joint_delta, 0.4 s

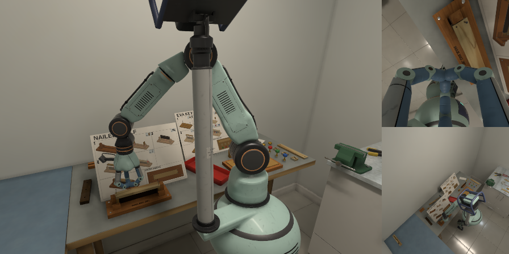R joints -64 20 114 -7 44 130, 188 394 139, 0 0 -100, 49 -87 0, 0, tips 0 -7 133, 6 2 133, -6 3 133. Torso joints 306. Base. Camera -514 483 634, 84 -42 -35, -45 -89 0

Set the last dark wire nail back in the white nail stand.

R501499502500499499500t500503498i495499497m505498496 B500474499
